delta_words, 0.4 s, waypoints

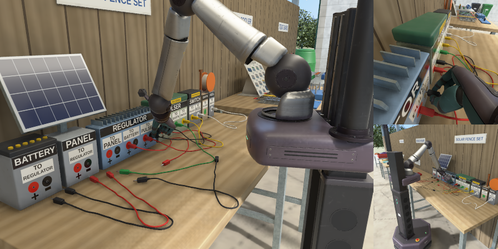R -131 367 1140, -44 84 30, 56 0 83, 0, tips 13 37 123, 16 59 125, 6 45 63, -10 43 56, -22 42 51. Base. Camera 425, 0 27 96, 100 0 0

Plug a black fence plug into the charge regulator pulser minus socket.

R left 9 away 2 tipaway 0 close 1t505524489i506472487m500500500r500500500l501499500 B500500500
